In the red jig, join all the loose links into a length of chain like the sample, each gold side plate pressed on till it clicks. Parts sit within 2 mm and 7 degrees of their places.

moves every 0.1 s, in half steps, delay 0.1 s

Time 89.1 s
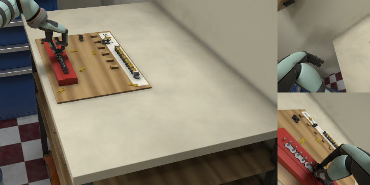C533 R442635524502600500594498534000t513531605i513549606m505537556e394590445 L397562610500600500427500432081t513510603i518411604m503410605e320519639

R498516500
hold
R498502500
hold
hold
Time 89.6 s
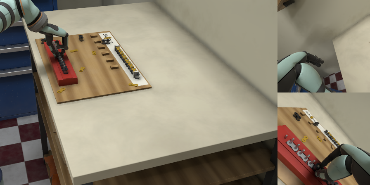C533 R443637524502600500594498534000t513531605i513549606m505537556e394592446 L397562610500600500427500432081t513510603i518411604m503410605e320519639

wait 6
R498504500t500506498
Rt500503499i501497499
Rt500499500i500501500
R498502500t500499500
R498500500t500498500i499502500
R498496500t501500500i499500500
R498490500t500498500i499502500
R498484500t500493500i499507500m500500502
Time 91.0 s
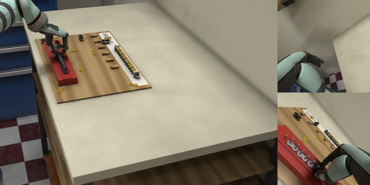C533 R443637524502600500594498534002t513529605i513550606m505537556e394592446 L397562610500600500427500432081t513510603i518411604m503410605e320519639

R500476504502496500500i500506500
R506470512502488500500m500501503
R523478529500472500500m500500502
R539488551498456500500i500500499m500500502e543488529
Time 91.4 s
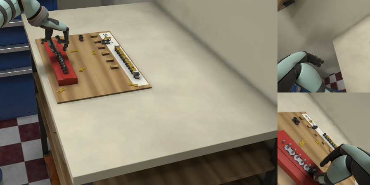C533 R444632525502600501592498538011t513523605i513556606m506537558e395589445 L397562610500600500427500432081t513510603i518411604m503410605e320519639

R558496573498438500500m500500502e559496549
R572500586500422502500e570508568
R580504592502416502500m500500502e572530590
R580508594502416500500e571548616
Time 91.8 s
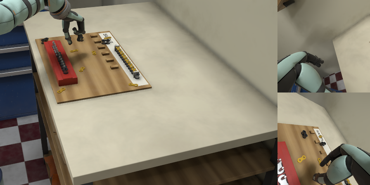C533 R456631540500600499566501575012t513522605i513556605m506537561e408588456 L397562610500600500427500432081t513510603i518411604m503410605e320519639

R574516592502418498500e563550635
R564524587502426498500m500499501e553538645
R548528567502444498500
R529528547500460498500
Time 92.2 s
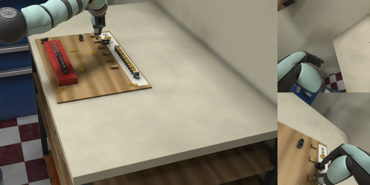C533 R473635559499600500512500599012t513522605i513556605m506537562e422597484 L397562610500600500427500432081t513510603i518411604m503410605e320519639

R513522526500478498500
R502514510
hold
R496504500500500498500
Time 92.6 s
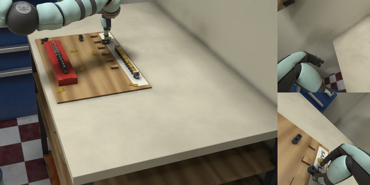C533 R478639565499600500493500600012t513522605i513556605m506536563e425599498 L397562610500600500427500432081t513510603i518411604m503410605e320519639

hold
R498500500
hold
hold
R496510500500502500500
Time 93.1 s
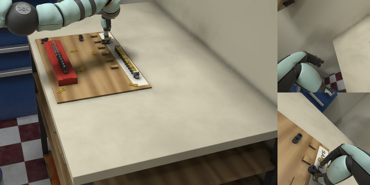C533 R477639565500600500493500600012t513522605i513556605m506536563e425599498 L397562610500600500427500432081t513510603i518411604m503410605e320519639

R496518500t500505499i500499500
R496516500t500507499i500497500
R496514500
Ri500496500
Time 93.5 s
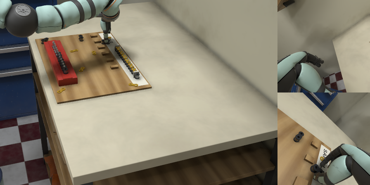C533 R477642565500600500494500600008t513525604i513555605m506536563e424600498 L397562610500600500427500432081t513510603i518411604m503410605e320519639

Rt500503500i500496500
Rt500503500
Rt500503500i500496500
Rt500504500i501496500
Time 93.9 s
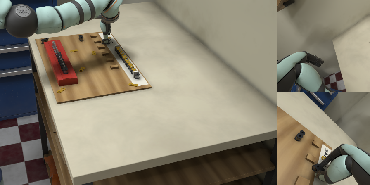C533 R477643565500600500494500600002t513530604i513551605m506536563e424601498 L397562610500600500427500432081t513510603i518411604m503410605e320519639

Rt500500499i500499500
Rt500503499i500497499m500500498
R496494498500502500500
R492486494500506500500t501505499i501496499m500500497
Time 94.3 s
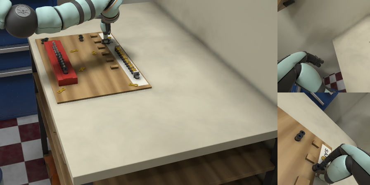C533 R477643565500600500494500600000t513530604i513550605m506536562e424601498 L397562610500600500427500432081t513510603i518411604m503410605e320519639

R482472484500518500500m500500497
R467462471500532500500t500504499
R449460453500550500500t500504499i500495499m500500498
R433462440500566500500t500505499i500494498m500500498
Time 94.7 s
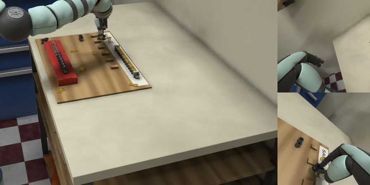C533 R472636560500600500513500599000t513531604i514550606m506536559e422599488 L397562610500600500427500432081t513510603i518411604m503410605e320519639

R420474432500574500500e455442379
R414486428500580502500i501495498m500501498e450440395
R414494428502582502500e452444419
R418498432502578500500e457456437
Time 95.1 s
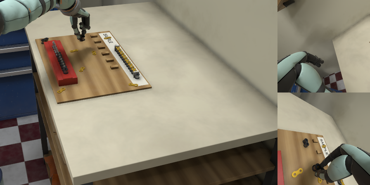C533 R455631545500600500565500576000t513531605i513549605m506537557e413588462 L397562610500600500427500432081t513510603i518411604m503410605e320519639

R431502440500568500500e467472457
R445502451498556500500
R463500467498538500500
R478500480500522500500
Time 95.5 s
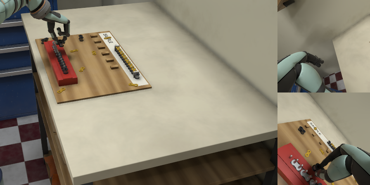C533 R441631533501600500593499538000t513531605i513549605m506538556e405581451 L397562610500600500427500432081t513510603i518411604m503410605e320519639

R490504490
R496506496498502502500t500504499i500497499
hold
R498502500t501504499m500499501
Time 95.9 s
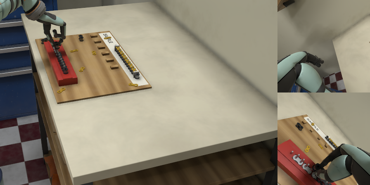C533 R440632531500600500595500532000t513531605i513549605m506538556e404581450 L397562610500600500427500432081t513510603i518411604m503410605e320519639

hold
hold
R498504500
R498510500498498502500
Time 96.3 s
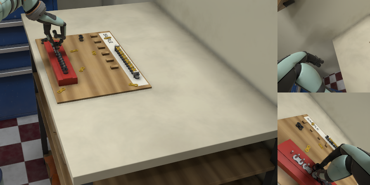C533 R440632531500600500595500532000t513531605i513550605m506537557e404581451 L397562610500600500427500432081t513510603i518411604m503410605e320519639

R496518500
R496522500500498500500
R498518500
R498516500
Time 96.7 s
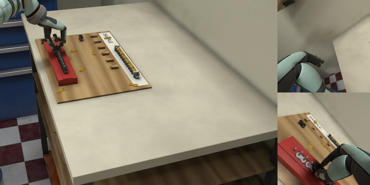C533 R440636531499600499594501533000t513531605i513550605m506537557e404583451 L397562610500600500427500432081t513510603i518411604m503410605e320519639

hold
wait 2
R498502500t500502499i500498499
Rt500499500i500499500
Ri500501500
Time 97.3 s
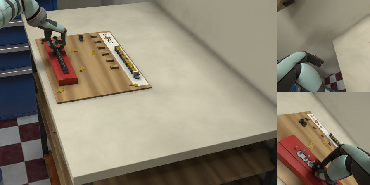C533 R440637531499600499594501533000t513530605i513550605m506537557e403584451 L397562610500600500427500432081t513510603i518411604m503410605e320519639

Rt500498500i500502500
R498498500t500498500i500503500
R496496500t500501500i500501500
R496490500t500494500i499505500m500500501
R498486502t500494500m500499503
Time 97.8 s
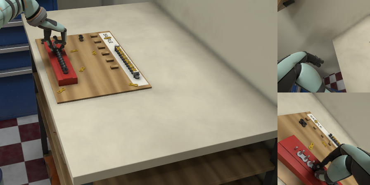C533 R440636531499600499594501533003t513529605i513552605m506537557e404584451 L397562610500600500427500432081t513510603i518411604m503410605e320519639

R502480510
R507476524m500499503
R515482548
R526492571500502500500m499500502
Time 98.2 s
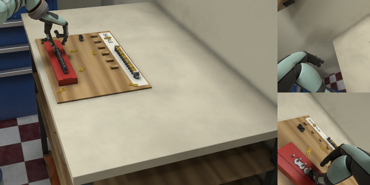C533 R441632535499600499594501533010t513523605i512556605m506535560e406582453 L397562610500600500427500432081t513510603i518411604m503410605e320519639

R536500595502502498500m499501501e552568591
R538508609e546578609
R537516609m500501501
R532522599
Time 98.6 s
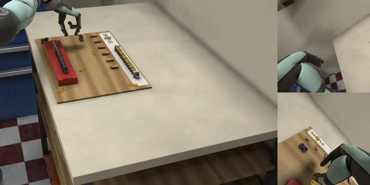C533 R450633556499600499595501532011t513523605i512556605m505536561e417594472 L398562610500600500427500432081t513510603i518411604m503410605e320519639

R522528576
R513530550
R507522526
R502514508502500498500
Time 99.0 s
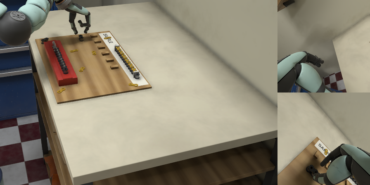C533 R454638571499600499595501532011t513523605i512556605m505536562e421603490 L397562610500600500427500432081t513510603i518411604m503410605e320519639

R500508500
hold
hold
hold
R496504498500502500500
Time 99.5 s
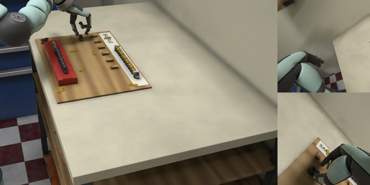C533 R455639572500600500595500532011t513523605i512556605m505536562e420604491 L397562610500600500427500432081t513510603i518411604m503410605e320519639

R494508498500504500500
R494512500
R496516500t500503500i500498500
R498514500t500505500i501495500
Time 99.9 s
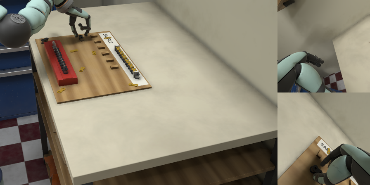C533 R454641572500600500595500530011t513523605i512556605m505536562e420605491 L397562610500600500427500432081t513510603i518411604m503410605e320519639

R498510500t500505500
R498506500t500505500i501495500
Rt500505500i500495500
Rt500505500
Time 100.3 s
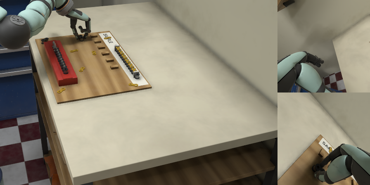C533 R454643572500600500595500530003t513528605i513551605m505536562e419606491 L397562610500600500427500432081t513510603i518411604m503410605e320519639

Rt500505500i500495500
Rt500503499i500497499
Rt500505498i501494498m500500498
R498500498m500500497
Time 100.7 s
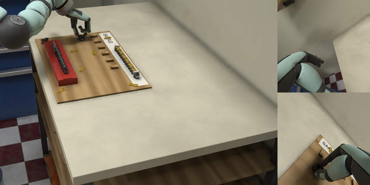C533 R454643572500600500595500530000t513530605i513549606m505536562e419606491 L397562610500600500427500432081t513510603i518411604m503410605e320519639

R496492496t500508498i501493498
R492482490m500500497
R481468470m500500497
R469458447
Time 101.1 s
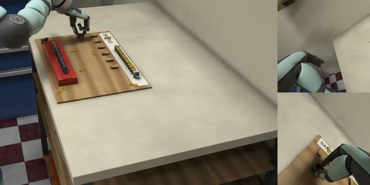C533 R453640570500600500595500530000t512531605i513549606m505537559e420605490 L397562610500600500427500432081t513510603i518411604m503410605e320519639

R456458419
R446464399t501507498m500500498
R444478397498502500500
R448492411
